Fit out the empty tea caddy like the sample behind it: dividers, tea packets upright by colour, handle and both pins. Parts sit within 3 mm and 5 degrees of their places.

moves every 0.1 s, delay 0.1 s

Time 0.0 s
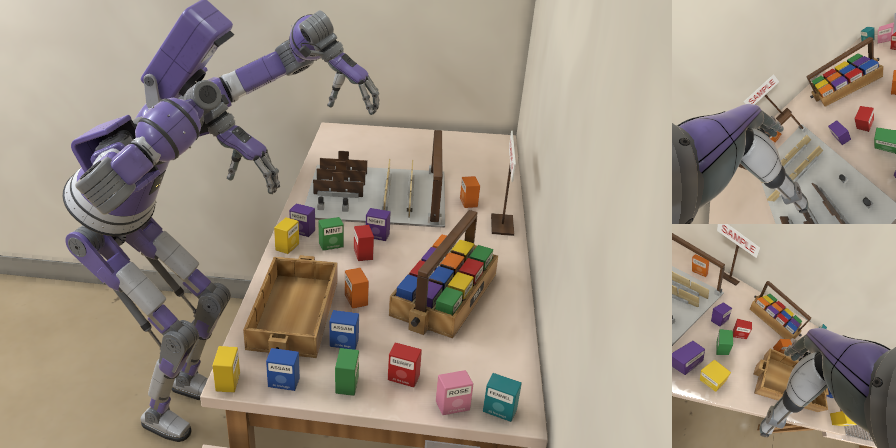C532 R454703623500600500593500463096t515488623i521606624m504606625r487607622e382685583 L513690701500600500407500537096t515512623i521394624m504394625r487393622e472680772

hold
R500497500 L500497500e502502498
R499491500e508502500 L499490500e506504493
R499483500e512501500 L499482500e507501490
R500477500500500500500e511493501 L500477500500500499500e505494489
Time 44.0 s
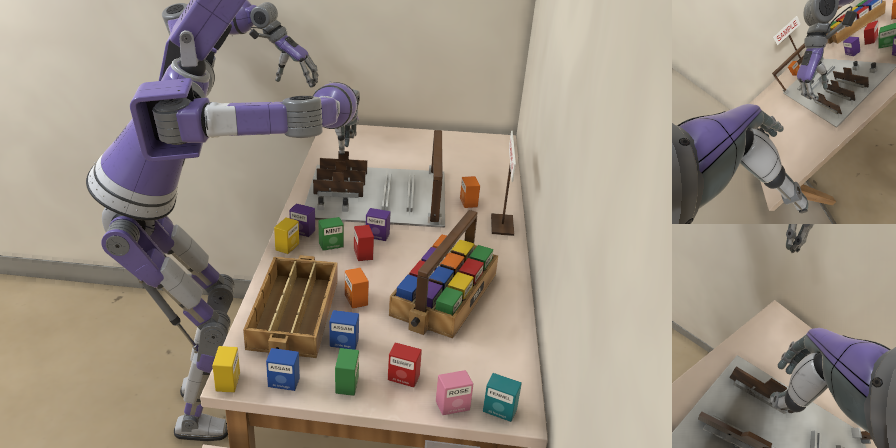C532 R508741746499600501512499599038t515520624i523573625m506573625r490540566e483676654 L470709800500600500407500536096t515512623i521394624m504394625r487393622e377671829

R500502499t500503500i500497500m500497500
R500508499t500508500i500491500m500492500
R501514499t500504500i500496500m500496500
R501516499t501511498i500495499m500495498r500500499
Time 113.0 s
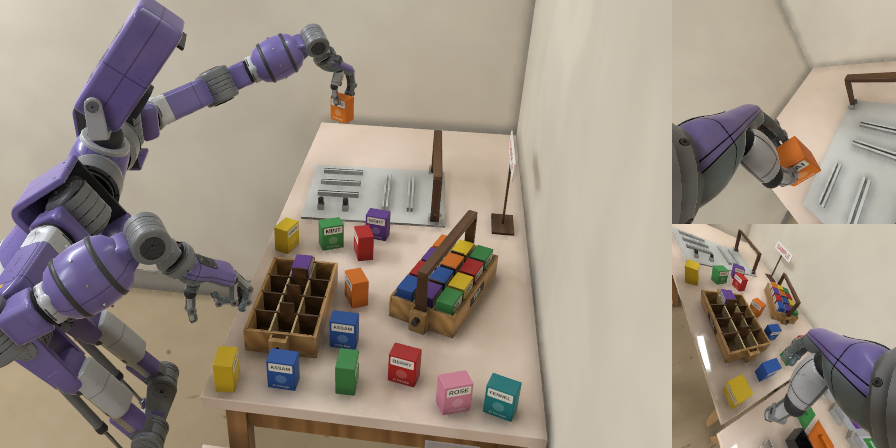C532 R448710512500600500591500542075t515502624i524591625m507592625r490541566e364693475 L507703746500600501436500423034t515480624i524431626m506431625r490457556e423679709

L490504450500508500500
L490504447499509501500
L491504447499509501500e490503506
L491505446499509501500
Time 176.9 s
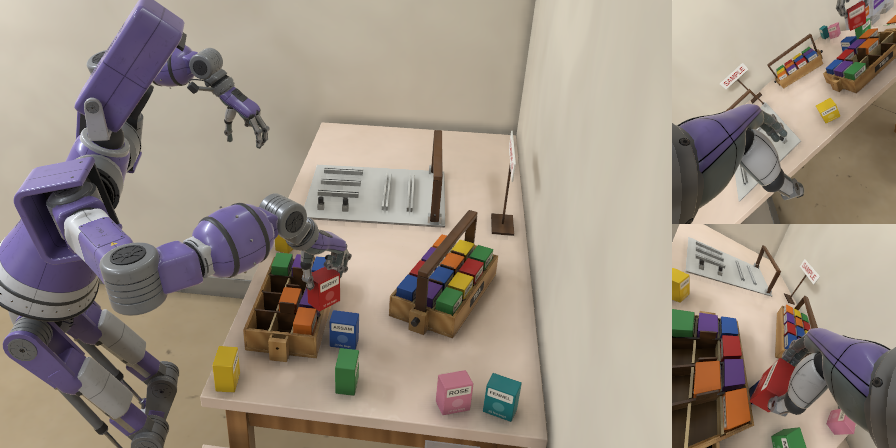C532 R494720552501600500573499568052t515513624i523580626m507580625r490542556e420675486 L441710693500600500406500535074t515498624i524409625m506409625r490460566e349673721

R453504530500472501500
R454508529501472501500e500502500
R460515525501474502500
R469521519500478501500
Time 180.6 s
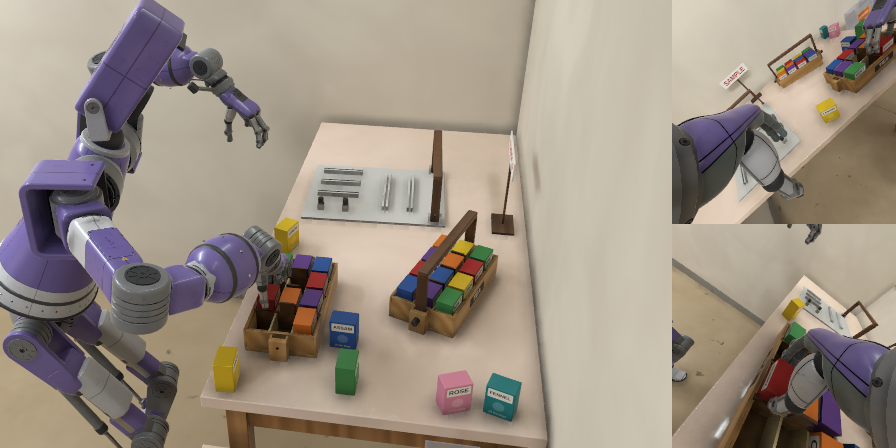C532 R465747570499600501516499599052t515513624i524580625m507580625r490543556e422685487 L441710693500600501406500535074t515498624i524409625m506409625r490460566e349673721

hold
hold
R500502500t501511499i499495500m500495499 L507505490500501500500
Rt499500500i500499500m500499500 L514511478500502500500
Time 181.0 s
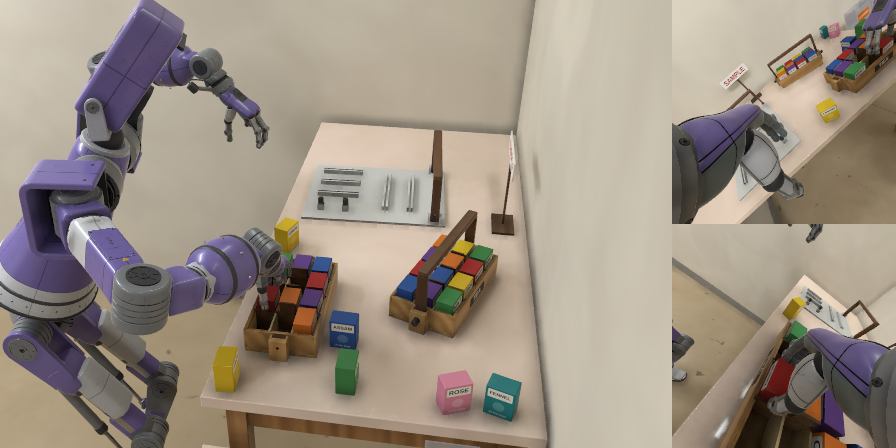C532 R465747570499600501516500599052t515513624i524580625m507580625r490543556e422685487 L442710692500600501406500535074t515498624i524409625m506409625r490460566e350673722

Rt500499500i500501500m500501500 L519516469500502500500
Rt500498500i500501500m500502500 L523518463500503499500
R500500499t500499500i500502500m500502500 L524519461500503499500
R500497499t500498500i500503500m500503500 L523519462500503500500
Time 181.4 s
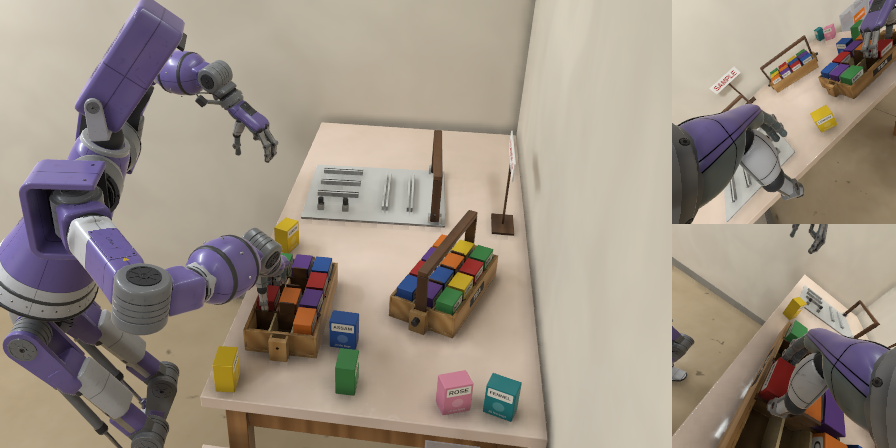C532 R465748571499600501516500599056t515511624i524582625m507582625r490543556e422686487 L449717680500600500408500538074t515498624i524409625m506409625r490460566e361675725

R500489500t500492500i500509500m500508500r500498504 L523520462499503500500
R500480498500501500500t500492500i500509500m500508500r500499505 L524521461499503500500
R498474491500506500500i500506500m499506500r500499505 L523521462500503499500
R494471482500513500500r500499505 L522522463500503499500
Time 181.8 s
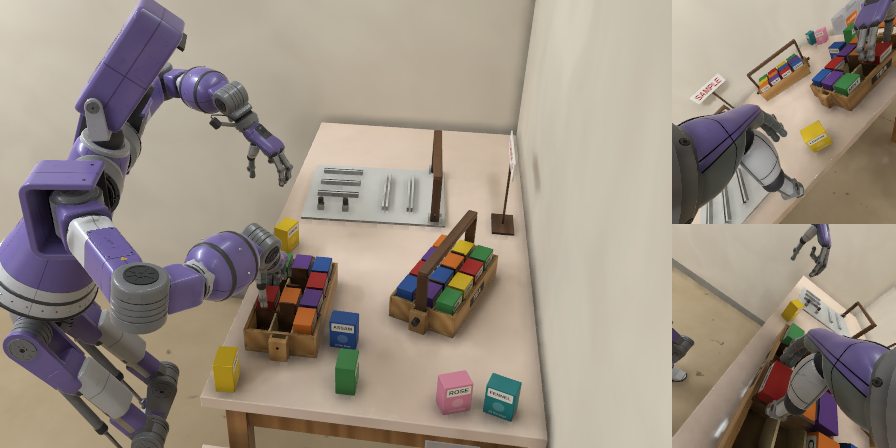C532 R465743570499600501517500599070t515505625i524590625m507589625r490542559e421684486 L460725664500600500409500542074t515498624i524409625m506409625r490460566e383683725

R491472470500517500500r500499505 L521524465500503499500e542521487
R489473461500519500500i499500500r500499504 L519527469500503500500e537517486
R488476458500520500500 L513525480e523515489
R487478457500521501500 L506522490500501499500e510511494
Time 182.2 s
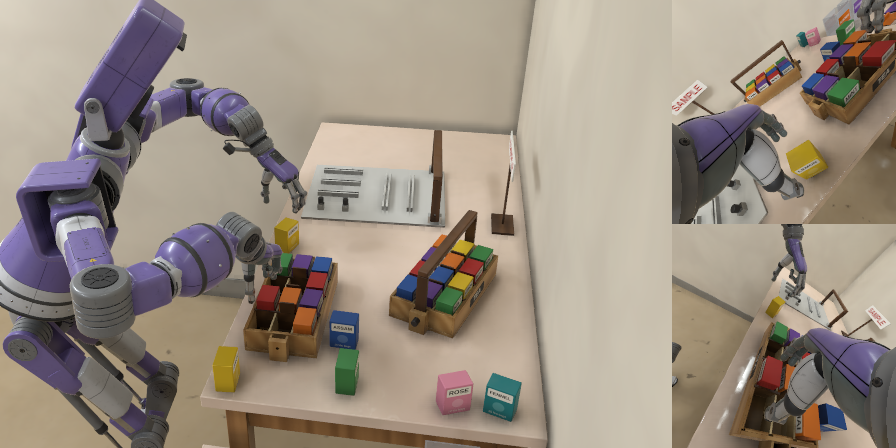C532 R461730556500600501543499590074t515502624i524591625m506591625r490541565e401680477 L470737647500600500412500547074t515498624i524409625m506409625r490460566e404694719

R487478456500521501500 L501513497500501499500
R487480456499520501500
R487480455499520500500
R487481455499520500500
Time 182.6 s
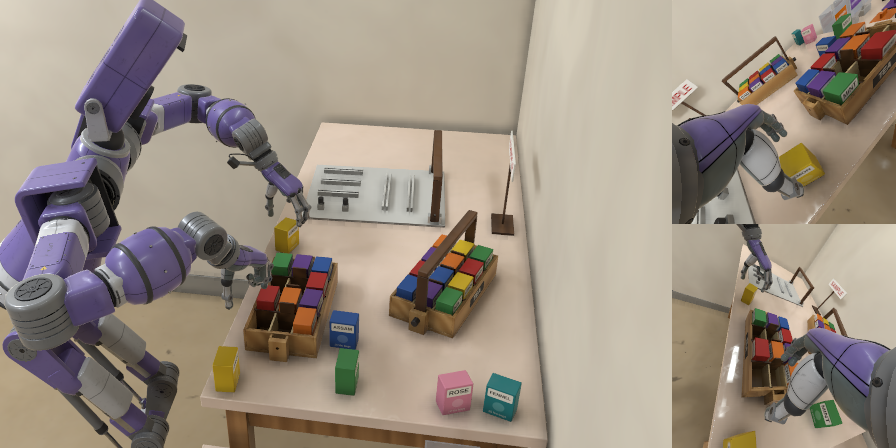C532 R456722539500600501566499575074t515502624i523591625m506591625r490540566e384682473 L470742646500600500412500548074t515498624i524409625m506409625r490460566e404695719

R487480455499520501500e462508501
R488481458500519501500e469509502
R491485466500516500500e477508503
R493490475499511500500
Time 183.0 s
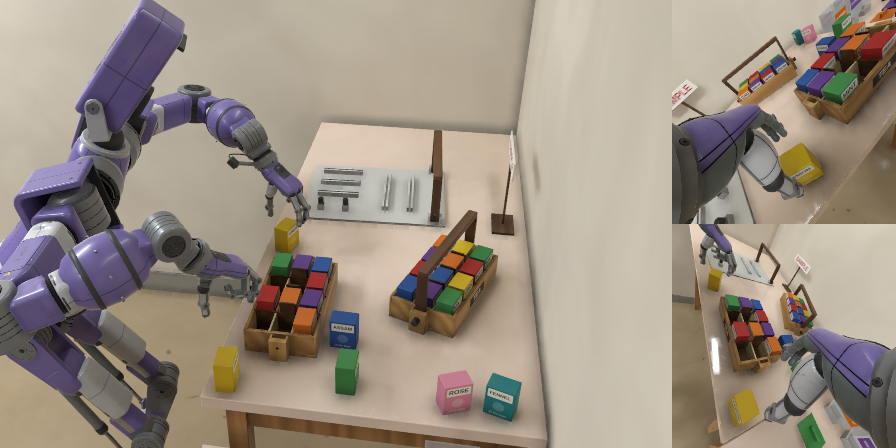C532 R451713520500600501585500552074t515502624i523591625m506591625r490540566e367685474 L470742646500600500412501548074t515498624i524409625m506409625r490460566e404695719

R496495486499506501500
hold
hold
hold
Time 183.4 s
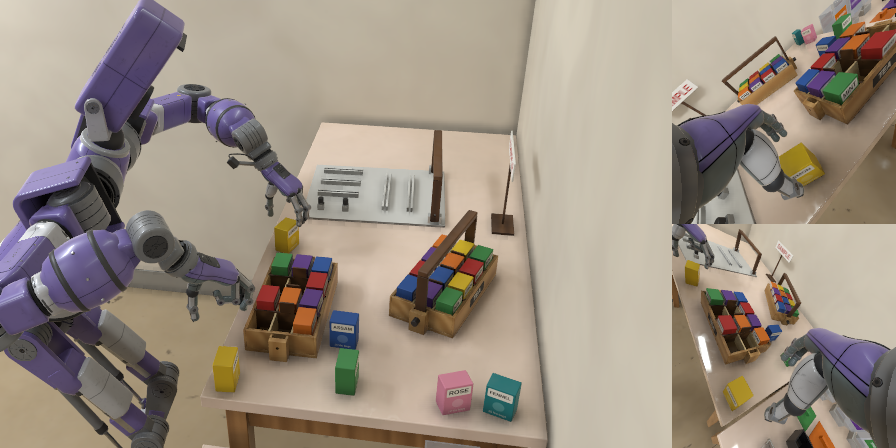C532 R449710513500600500591500542074t515502624i523591625m506591625r490540566e363686475 L470742646500600500412500547074t515498624i524409625m506409625r490460566e404695719

hold
L501507500t500498500i500503500m500503500
L501513500500499500500t500492500i500508500m500508500
L500516500t500488500i500512500m500512500
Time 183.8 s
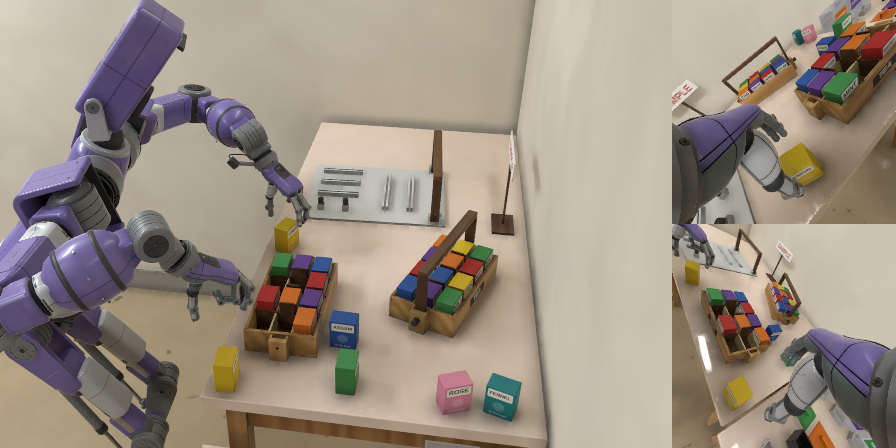C532 R449710513499600500590500543074t515502624i523591625m506591625r490540566e363686474 L471744646500600500412500547072t515497624i524410625m506410625r490460566e404696719

L500514500t500489500i500512500m500512500
L500510500t500490500i500512500m500512500
Lt499490500i500512500m500512500
Lt499491500i500505500m500505500
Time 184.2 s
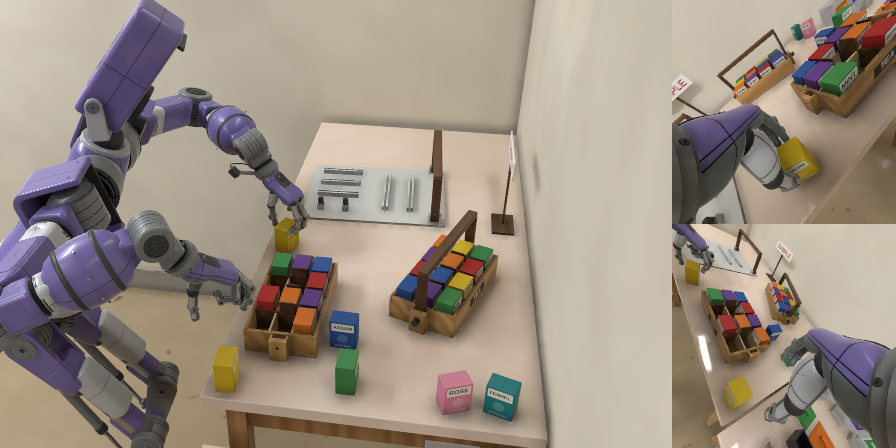C532 R449710513499600500590500543074t515502624i523591625m506591625r490540566e363686474 L471749646500600500412500547047t516485625i524423625m506423625r490460566e404698718

L500500500t500492500i500505500m500505500
Lt501496499i499503499m500503499r500500499
Lt501489497i499507498m500507497r500500497
Lt502483495i499510497m499509496
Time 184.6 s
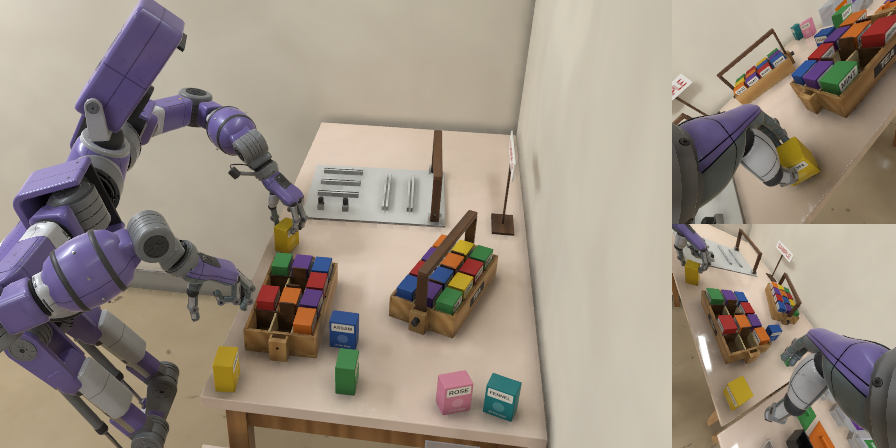C532 R449710513500600500590500543074t515502624i523591625m506591625r490540566e363686474 L471749646500600500412500547037t515480625i524429626m506428626r490460566e404698718

Li499508498r500500497
L500498500t501480496i499510498m499510498r500500497
L500485498500499500500
L500471493500497500500r500500497
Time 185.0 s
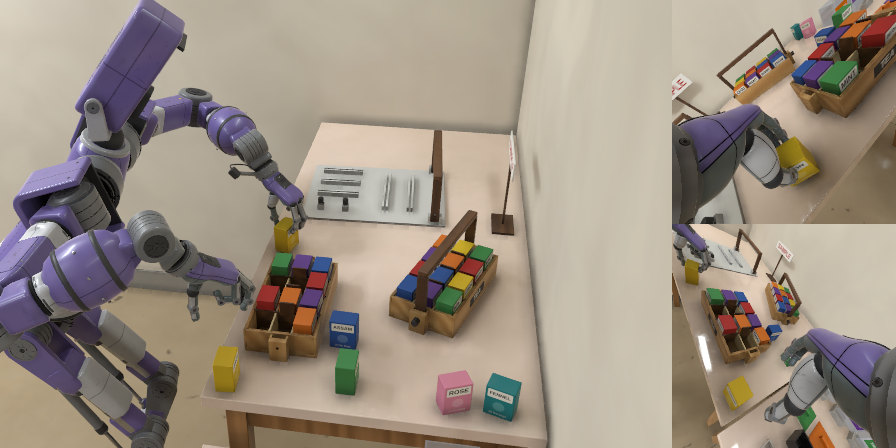C532 R449710513499600500590500543074t515502624i523591625m506591625r490540566e363686474 L471749646500600500412500547035t515480624i523430625m506430624r490460562e404698718

L499463481500495501500r500500497
L499461469500494501500
L499466460500493500500i499510498r500499497
L499473453500493500500e548497467
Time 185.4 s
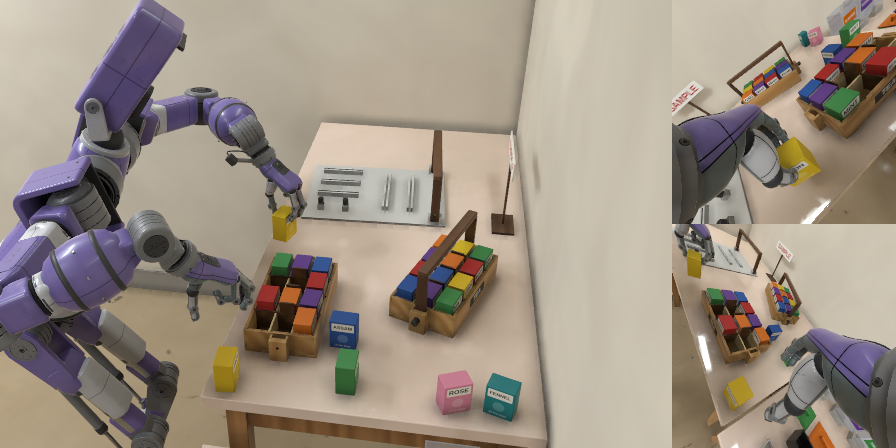C532 R449710513500600500590500543074t515502624i523591625m506591625r490540566e363686474 L470735639500600500409500541034t515480624i523430625m506431625r490459559e412696715

L498479450501493500500
L498483450501494500500r500499499
L498487448500494500500
L498490447500493500500
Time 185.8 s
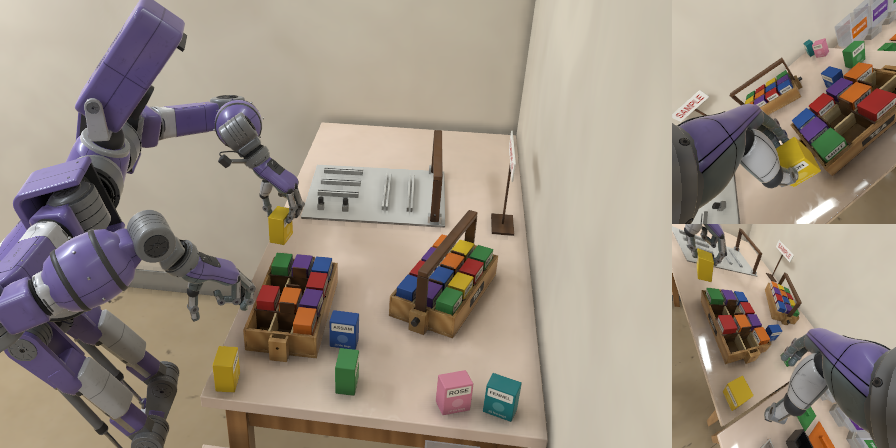C532 R449710513499600500590501543074t515502624i523591625m506591625r490540566e363686474 L470725618500600500405500531034t515480624i523431625m506431625r490458556e433695698

L498495447500493500500e532494443
L498501449500494500500e525495446
L498509458500495499500
L498517470500496500500
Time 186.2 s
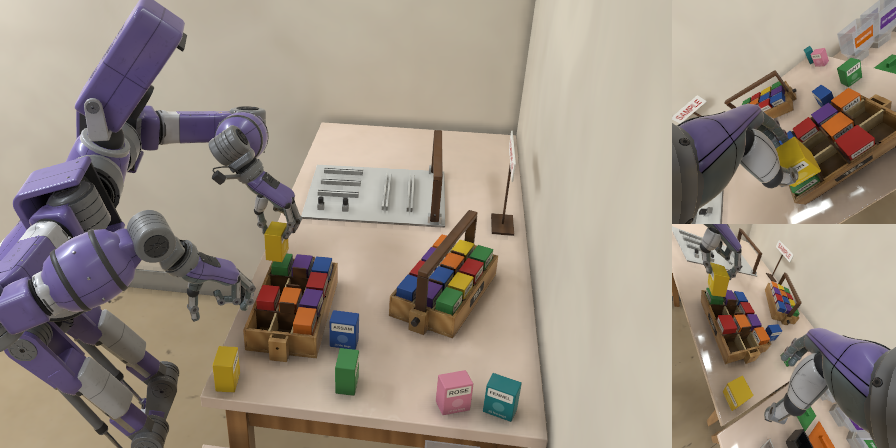C532 R449711513499600500590501543074t515502624i523591625m506591625r490540566e363686474 L469723593500600500402500520034t515480624i523431625m506431625r490458556e449693669

L499522483499497500500
L500523495
L500516500
hold
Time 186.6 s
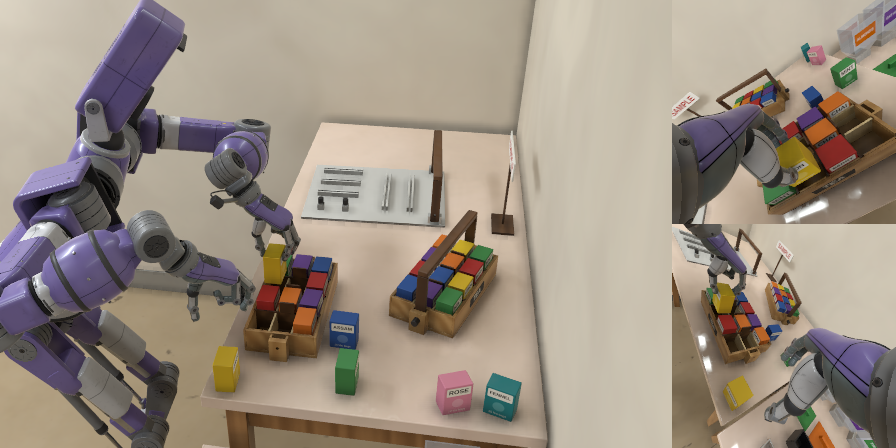C532 R449710513499600500590500543074t515502624i523591625m506591625r490540566e363686475 L469732586500600500401500517034t515480624i523431625m506431625r490458556e449699665

hold
hold
L500501500
L500503499501499500500
L500504499
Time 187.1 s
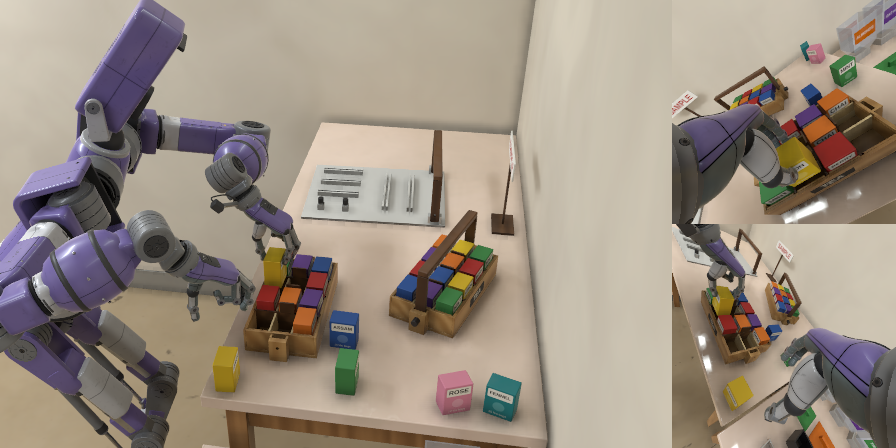C532 R449710513500600500590500543074t515502624i523591625m506591625r490540566e363686474 L469732586500600500401500517034t515480624i523431625m506431625r490458556e449699665

L500504499501500500500
L500504500
L500505500
L500505500
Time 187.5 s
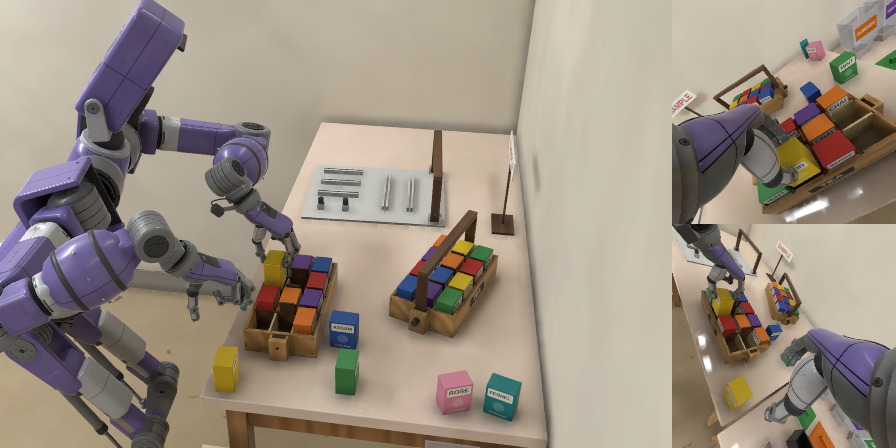C532 R449710513499600500590500543074t515502624i523591625m506591625r490540566e363686474 L469734586500600501401500516034t515480624i523431625m506431625r490458556e449699664

L500506500
L500506500
L500505501t500481495m500510496r500499500
L500505501
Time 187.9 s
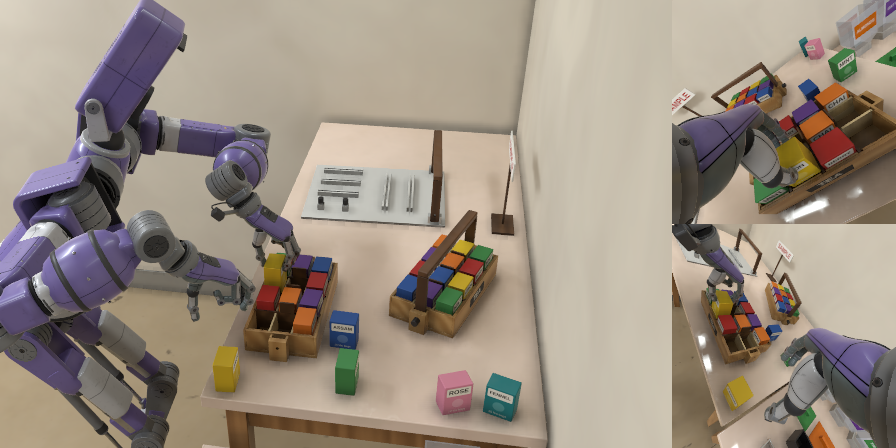C532 R449710513499600500590500543074t515502624i523591625m506591625r490540566e363686474 L469737586500600501401500516034t515480624i523431625m506431625r490458556e448701665

L500506500
L500506499
L500505500
L500505500e500499501
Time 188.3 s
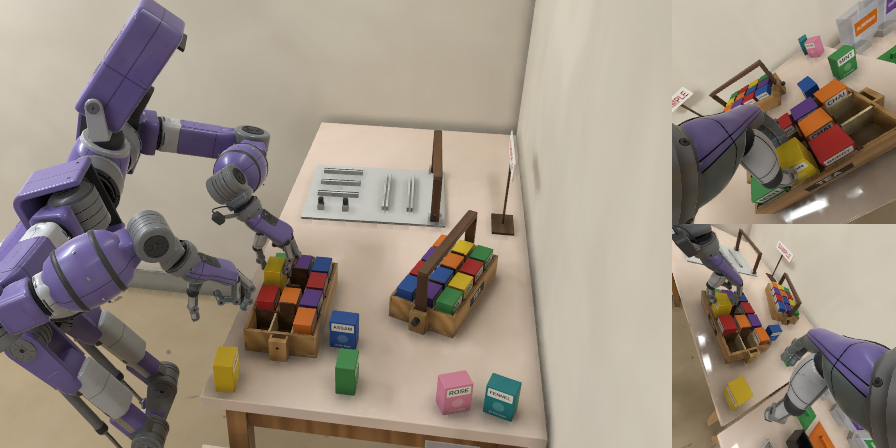C532 R449710513499600500590500543074t515502624i523591625m506591625r490540566e363686474 L469739586500600501401500516034t514480624i523431625m506431625r490457556e448702665

L500506500
L500505500
L500505500
L500506500
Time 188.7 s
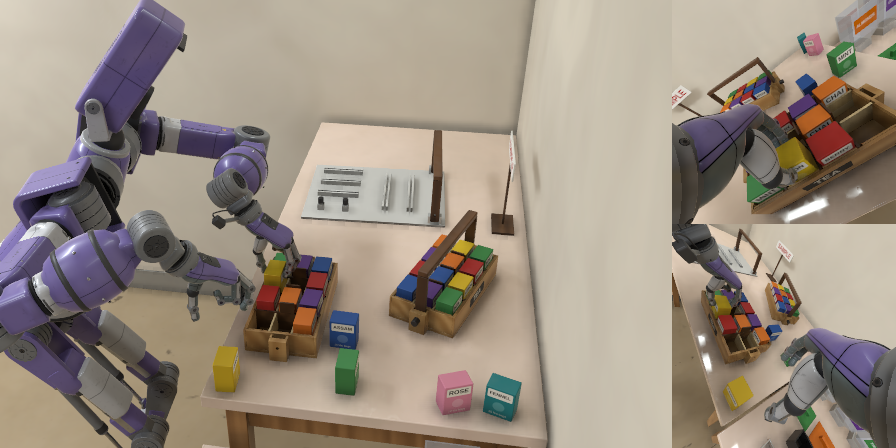C532 R449710513499600500590500543074t515502624i523591625m506591625r490540566e363686474 L469741586500600501401500516034t514480624i523431625m506431625r490457556e448703665

L499506500
L499505500
L500505500
L501506500
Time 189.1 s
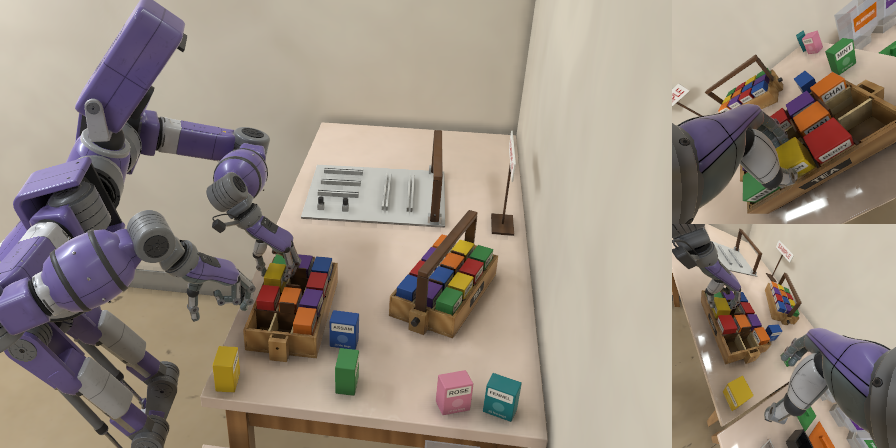C532 R449710513499600500590500543074t515502624i523591625m506591625r490540566e363686474 L468744586500600501401500516034t514480624i523431625m506431625r490457556e447704665

L500506500
L500506500
L500506500
L500504500
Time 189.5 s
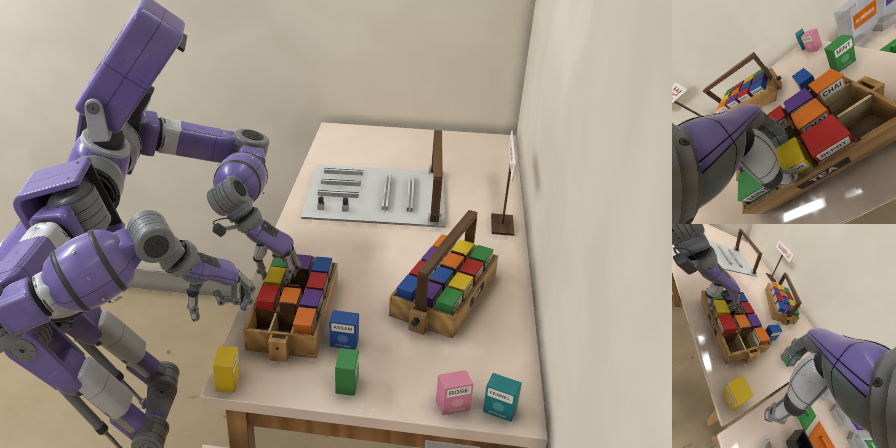C532 R449710513499600500590500543074t515502624i523591625m506591625r490540566e363686474 L469747586500600501401500516034t514480624i523431625m506431625r490457556e447706666

L500500500t502480496m500509497
hold
hold
hold
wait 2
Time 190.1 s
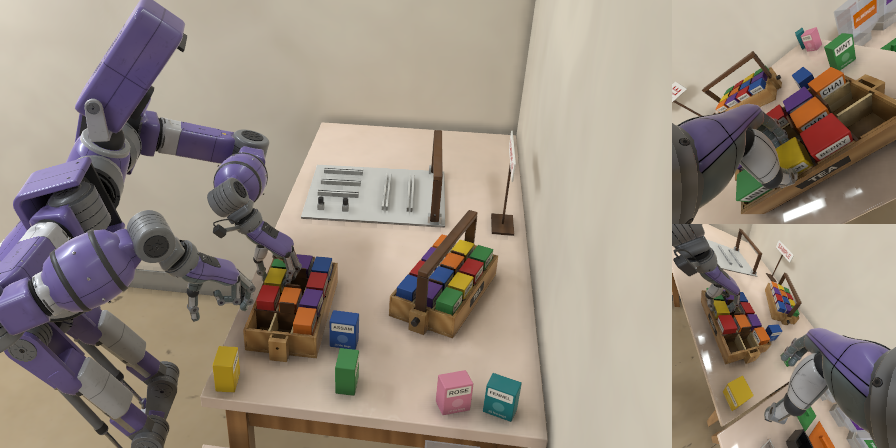C532 R449710513499600500590500543074t515502624i523591625m506591625r490540566e363686474 L469747586500600501401500516034t514480624i523431625m506431625r490457556e447706666

R502501501500499500500 Lt502481496
R511504507500495500500 L500501500t501491499i500504499m500504499
R522508515500490500500 Lt500501500i500499500m500500501
R532512522500486500500 Lm500499500
R538515525500484500500 Lt500501500i500498500m500498500
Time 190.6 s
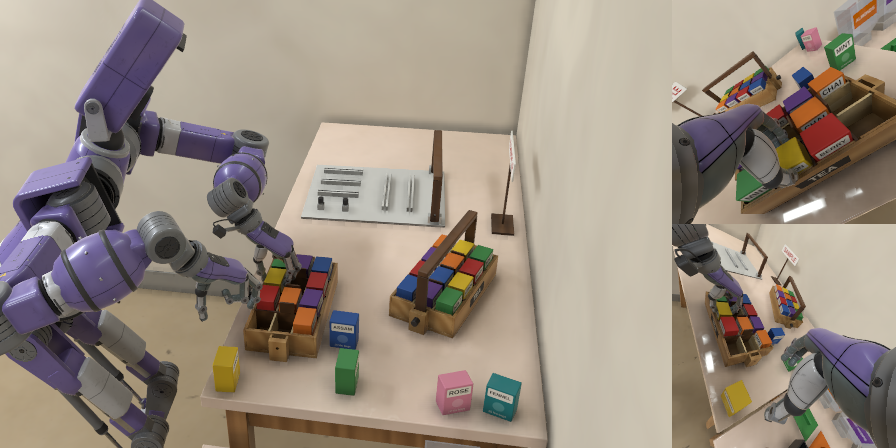C532 R454712516499600500587500549074t515502624i523591625m506591625r490540566e369685474 L469747586500600501401500516036t514481624i524431625m506430625r490457556e447706666

R540516527500483500500 L500500500t500501500i500498500m500498499
R540515527500482499500 L500497500t500503500i500497500m500497500
R540515527500482499500 L500488500t501508500i500490500m500490500r500502504
R540516527500482499500 L500479502t501507500m500491500r500503506
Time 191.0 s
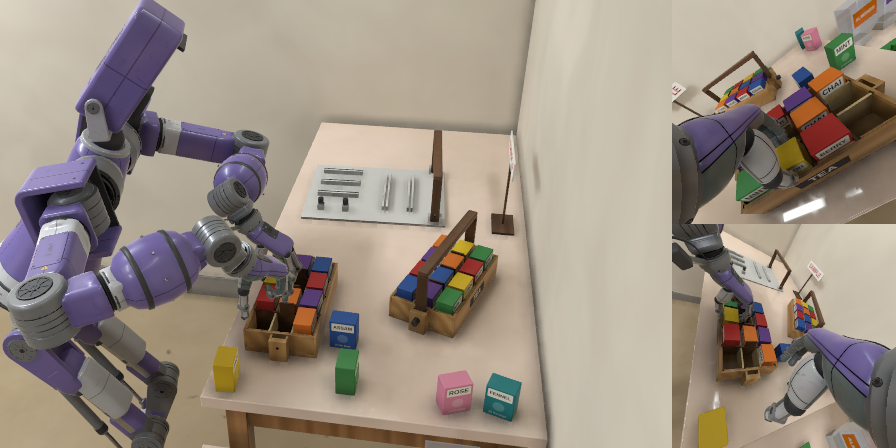C532 R470719527499600500572501570074t515502624i523591625m506591625r490540566e391681474 L469747586500600501401500516041t514483624i524428625m506428625r490457556e447706666

R540516527500483499500e551495517 L503477512500501500500t501503500r500503507
R540517527500482499500 L506477524500502500500t500499500r500501506
R539516527500482499500 L507480538500502501500
R539519527500482499500 L506481547500502500500t500499500e484485548
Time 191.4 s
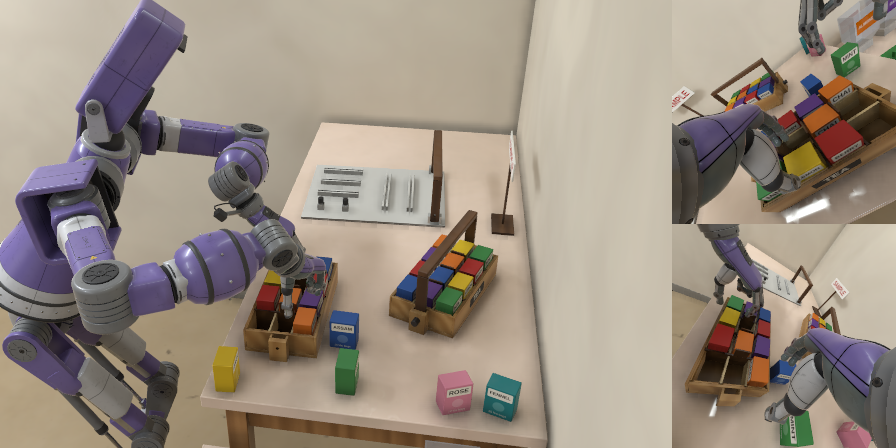C532 R488726539499600500551501586074t515502624i523591625m506591625r490540566e414679482 L470738591500600501402500518055t515489624i524419625m506419625r490460563e447702670

R536521525500484499500 L503484550500502500500r500500501e478486550
R532524522500484499500 L501484551500503500500e472489551
R522524515500488499500 L499486552500503501500e468489548
R512520507500492499500 L497487552500502501500e463488547
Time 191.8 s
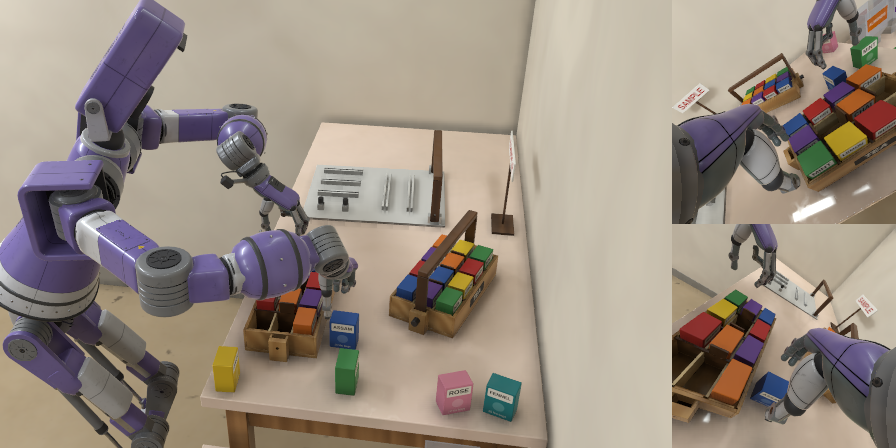C532 R503735550499600500526500596074t515502624i523591625m506591625r490540566e433683496 L471730613500600501402500521054t515488624i524419625m506419625r490460566e437696692

R504512502 L494486551500502500500e458488545
R500504500500499500500 L492487551500503500500e454488541
L490488552e450487537
L488488551500502500500
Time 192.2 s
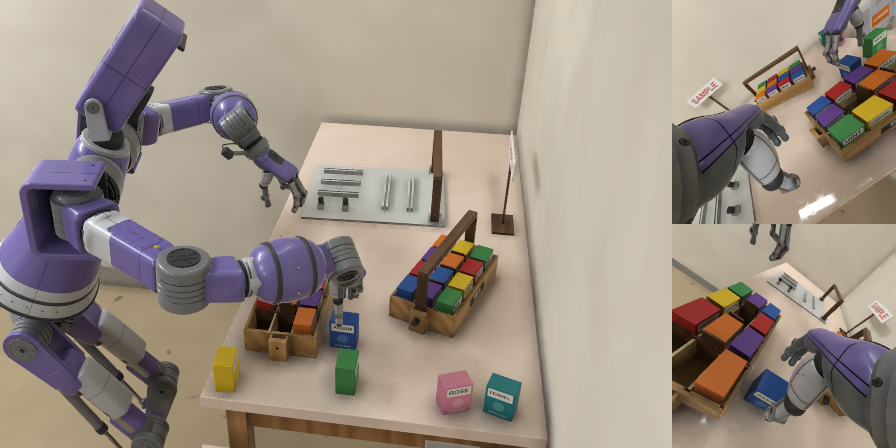C532 R506741552499600500519500598074t515502624i523591625m506591625r490540566e437686501 L468724638500600501403500526054t515488624i524419625m506419625r490460566e414689715

R501499500 L486488550500503500500
L484489549
L482488549500502501500
L480489547500503501500
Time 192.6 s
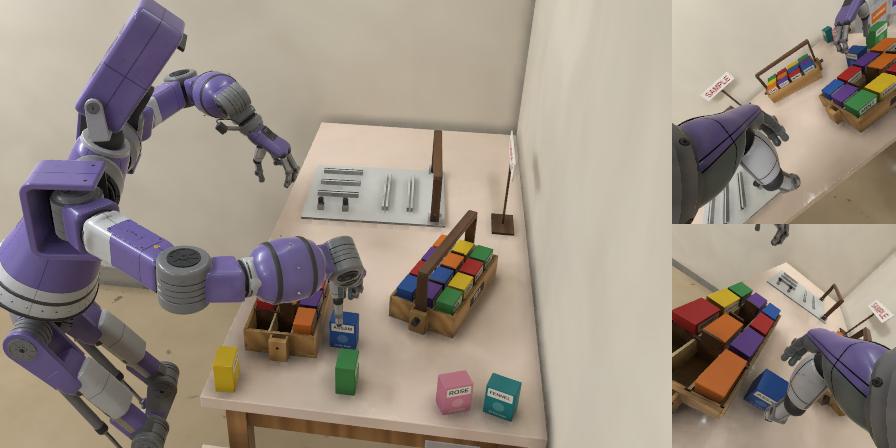C532 R507741552500600500519500598074t515502624i523591625m506591625r490540566e438686501 L463719657500600501404500528054t515488624i524419625m506419625r490460566e394685723

L478488547
L476489546500502500500
L473489545500503500500e443489495
L472490542
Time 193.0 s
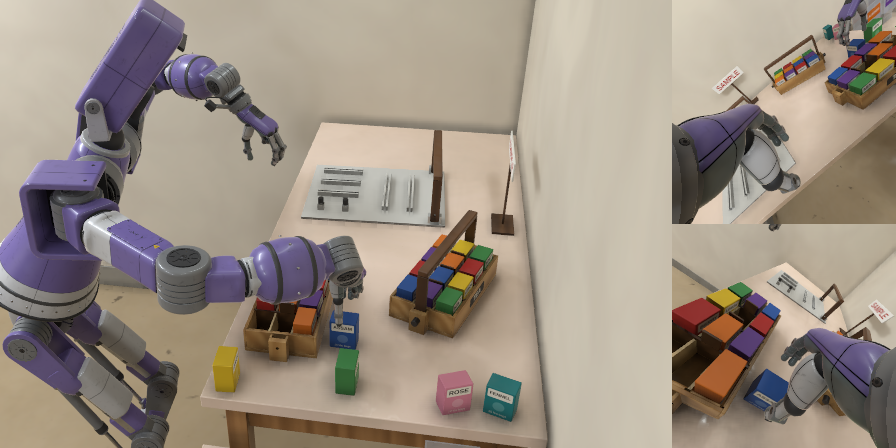C532 R506740552500600500519500598074t515502624i523591625m506591625r490540566e438686501 L453714677500600500405500532054t515488624i524419625m506419625r490460566e368677726

L476492532500502501500
L481494523500502501500
L490497512
hold
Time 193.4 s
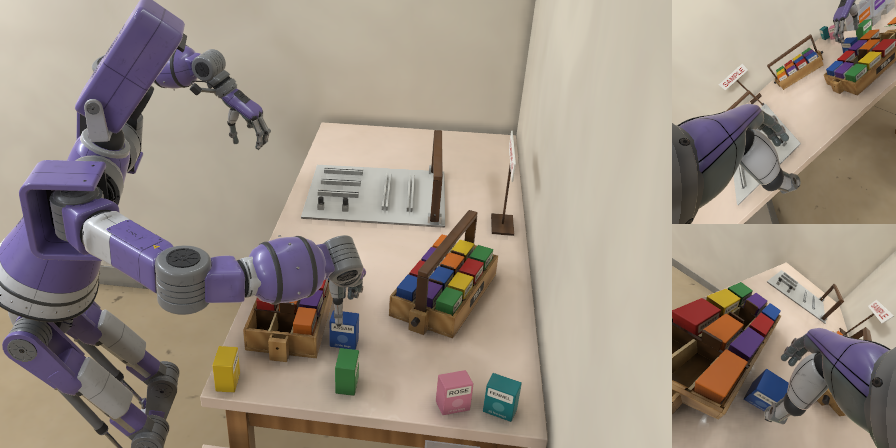C532 R506740552500600500519500598074t515502624i523591625m506591625r490540566e438686501 L443710692500600500406500535054t515488624i524419625m506419625r490460566e350675722

hold
hold
R500507500t500505500i500494500m500494500
R501513499t500511500i500489500m500489500
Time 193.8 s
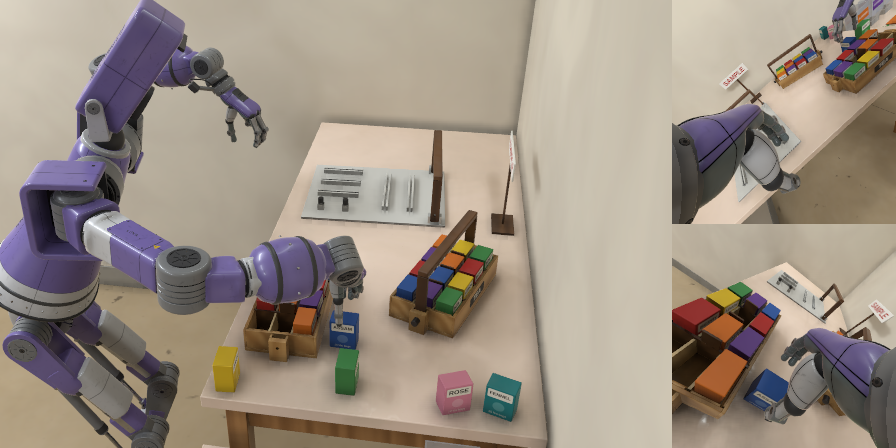C532 R507740552500600500519500598074t515502624i523591625m506591625r490540566e438686501 L442710693500600500406500535054t515488624i524419625m506419625r490460566e350675722

R501516499t500511500i500488500m500488500
R500515500t500511500i500488500m500488500 L500500500
R500509501t500510500i500488500m500488500
R500503500t500510500i500490500m500490500
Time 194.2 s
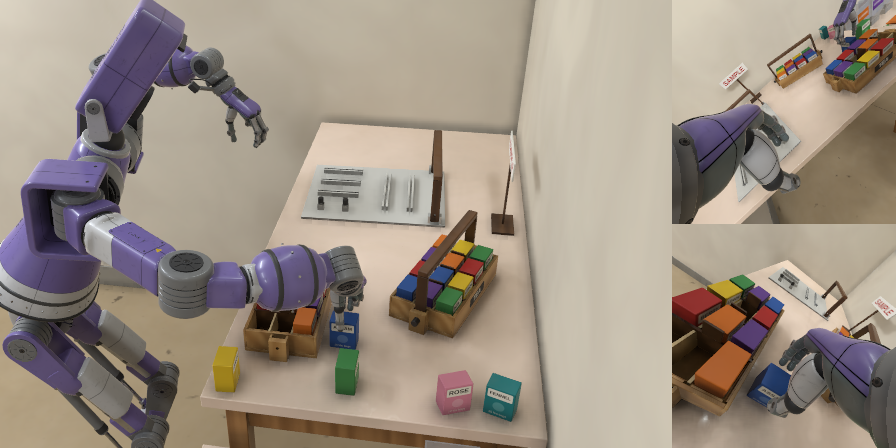C532 R507747552500600500519500598050t515513625i523579625m506578625r490540566e438689501 L442710693500600500406500535054t515488624i524419625m506419625r490460566e350675722

R500501500t500509500i500495500m500495500
Rt500500499i500499500m500500499
Rt501504499i500498499m500498499r500500499
Rt501508498i500495499m500495498r500500497
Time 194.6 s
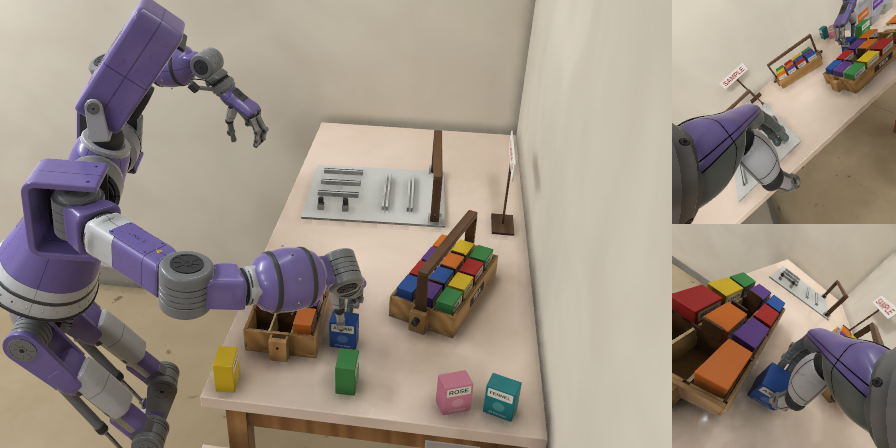C532 R507747552500600500519500598037t515519625i524572626m506572626r490540566e438689502 L442710693500600500406500535054t515488624i524419625m506419625r490460566e350675722

hold
Rt501511499i499493499m500493499r500500497
R500498500500501500500r500500497
R501487502500506500500
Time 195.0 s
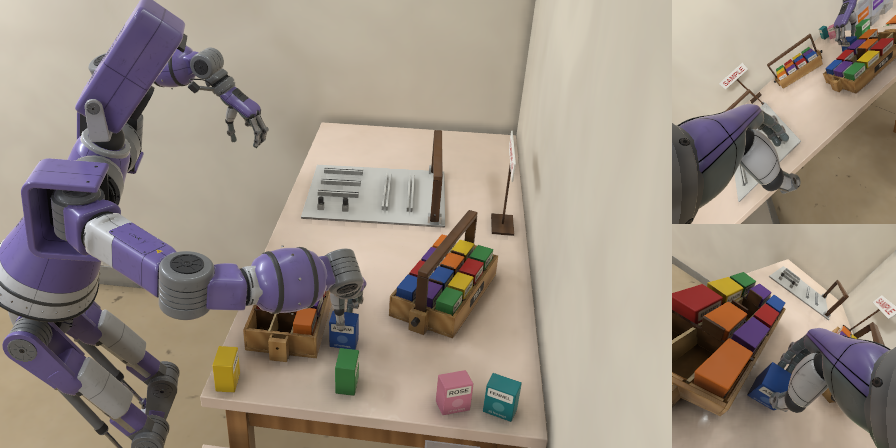C532 R507747552500600500519500598036t515520624i524570625m506570625r490541563e438689502 L442710693500600500406500535054t515488624i524419625m506419625r490460566e350675722

R502474505500514500500t501512498r500500497
R502466514500522499500r500501497
R503464523500528499500e495474494
R502466531500530500500e499470500
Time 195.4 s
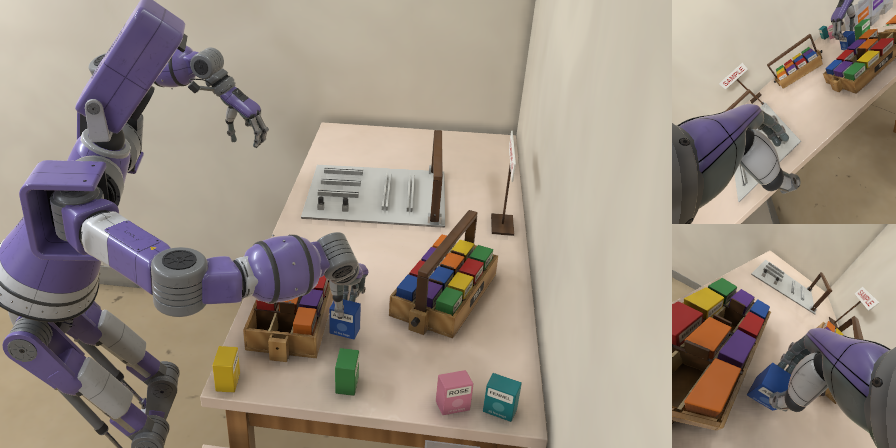C532 R507738554500600500538500593035t515519625i523570625m506570626r490541559e436684499 L442710693500600500406500535054t515488624i524419625m506419625r490460566e350675722

R499470535501530500500r500501498
R493474536501530500500
R487474537501531500500
R479480535500531501500
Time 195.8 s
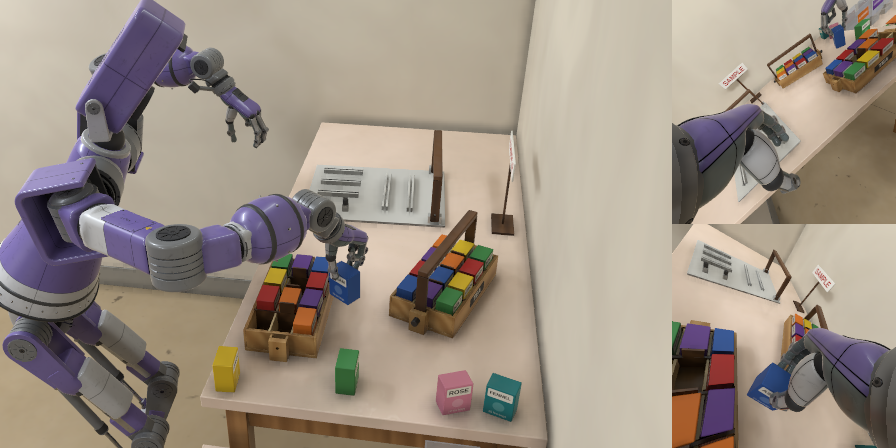C532 R506724571500600500578500563035t515520625i523570625m506570626r490542556e437669502 L442710693500600500406500535054t515488624i524419625m506419625r490460566e350675722

R472482531500531500500
R466487525500531500500e506477517
R462493519501531500500e507479520
R461502512501530500500e508486520
